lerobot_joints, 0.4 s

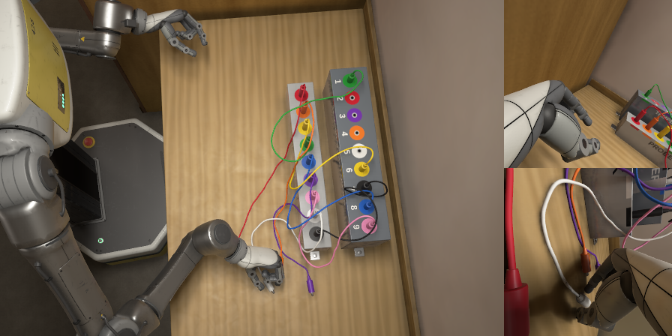R joints 8 56 -58 101 -20 -72 57, 489 -478 14, 4 -70 -71, 100 5 0, 15, tips 15 29 134, 16 73 136, 7 47 80, -11 44 71. L joints -31 12 -28 132 -21 -35 91, 415 155 161, 54 -67 -51, -78 -63 0, 12, tips 15 -30 134, 17 -71 135, 7 -47 80, -11 -44 71. Torso joints 856. Base. Camera 443 -519 1460, 4 24 -97, 98 -18 -1
{"right_j1.pos": 7.9, "right_j2.pos": 55.8, "right_j3.pos": -57.7, "right_j4.pos": 100.6, "right_j5.pos": -20.5, "right_j6.pos": -71.9, "right_j7.pos": 56.7, "right_grip.pos": 14, "right_thumb_x.pos": 15.0, "right_thumb_y.pos": 29.0, "right_thumb_z.pos": 134.1, "right_index_x.pos": 16.0, "right_index_y.pos": 72.7, "right_index_z.pos": 135.8, "right_middle_x.pos": 7.1, "right_middle_y.pos": 46.8, "right_middle_z.pos": 79.9, "right_ring_x.pos": -11.0, "right_ring_y.pos": 43.5, "right_ring_z.pos": 71.1, "left_j1.pos": -31.1, "left_j2.pos": 12.1, "left_j3.pos": -28.3, "left_j4.pos": 132.0, "left_j5.pos": -20.6, "left_j6.pos": -34.9, "left_j7.pos": 90.5, "left_grip.pos": 12, "left_thumb_x.pos": 15.2, "left_thumb_y.pos": -30.5, "left_thumb_z.pos": 134.3, "left_index_x.pos": 16.6, "left_index_y.pos": -70.9, "left_index_z.pos": 135.3, "left_middle_x.pos": 7.1, "left_middle_y.pos": -47.3, "left_middle_z.pos": 79.8, "left_ring_x.pos": -11.0, "left_ring_y.pos": -43.6, "left_ring_z.pos": 71.5, "t1.pos": 855.7, "forward.pos": 0.0, "left.pos": 0.0, "turn_left.pos": 0.0}

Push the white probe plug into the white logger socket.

{"right_j1.pos": 7.8, "right_j2.pos": 55.7, "right_j3.pos": -57.7, "right_j4.pos": 100.4, "right_j5.pos": -20.5, "right_j6.pos": -71.7, "right_j7.pos": 56.8, "right_grip.pos": 8, "right_thumb_x.pos": 16.0, "right_thumb_y.pos": 33.8, "right_thumb_z.pos": 134.1, "right_index_x.pos": 16.8, "right_index_y.pos": 69.0, "right_index_z.pos": 134.9, "right_middle_x.pos": 6.7, "right_middle_y.pos": 47.1, "right_middle_z.pos": 79.2, "right_ring_x.pos": -11.0, "right_ring_y.pos": 43.6, "right_ring_z.pos": 70.5, "left_j1.pos": -31.1, "left_j2.pos": 12.0, "left_j3.pos": -28.3, "left_j4.pos": 132.0, "left_j5.pos": -20.6, "left_j6.pos": -35.0, "left_j7.pos": 90.5, "left_grip.pos": 12, "left_thumb_x.pos": 15.0, "left_thumb_y.pos": -31.1, "left_thumb_z.pos": 134.2, "left_index_x.pos": 16.6, "left_index_y.pos": -70.6, "left_index_z.pos": 135.3, "left_middle_x.pos": 7.0, "left_middle_y.pos": -47.3, "left_middle_z.pos": 79.4, "left_ring_x.pos": -11.1, "left_ring_y.pos": -43.8, "left_ring_z.pos": 71.8, "t1.pos": 855.6, "forward.pos": 0.0, "left.pos": 0.0, "turn_left.pos": 0.0}
